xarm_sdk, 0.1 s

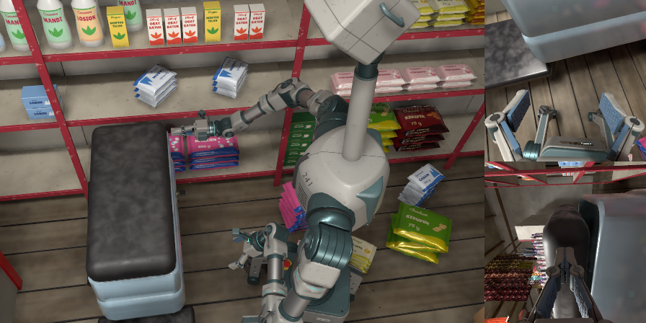R 627 -389 712, 95 32 1, 1 0 -100, 0. L 308 44 610, 63 6 -77, 3 -100 -4, 96. Base. Camera 213 847 2192, 7 -61 -79, -99 -17 5
right.set_servo_cartesian([626.5, -388.7, 712.1, -89.2, -0.3, -71.3])
right.set_gripper_position(0)
left.set_servo_cartesian([308.1, 44.4, 610.3, -176.8, -39.3, -0.1])
left.set_gripper_position(850)
base.move(0.0, 0.0, 0.0)

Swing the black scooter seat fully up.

right.set_servo_cartesian([638.5, -386.3, 707.8, -89.5, -0.1, -71.8])
right.set_gripper_position(1)
left.set_servo_cartesian([307.9, 44.6, 610.4, -176.8, -39.3, -0.1])
base.move(0.1, 0.0, 0.0)
